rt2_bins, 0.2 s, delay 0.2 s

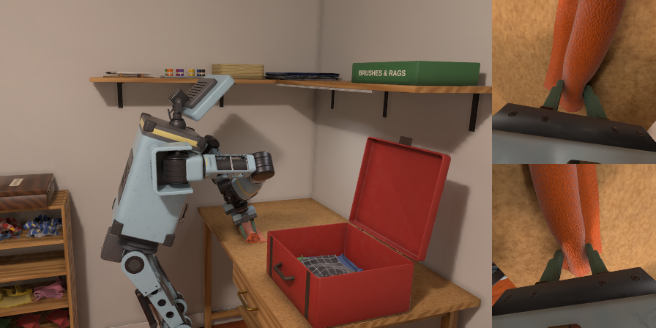R 407 26 34, 32 -1 -95, 95 -1 32, 43. L 413 198 33, 39 -1 -92, -92 0 -39, 39. Base. Camera -142 -1782 767, 27 94 -21, 96 -28 2

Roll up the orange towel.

0 131 128 128 128 146 128 155 132 128 128 128 149 128 165 128 128 128
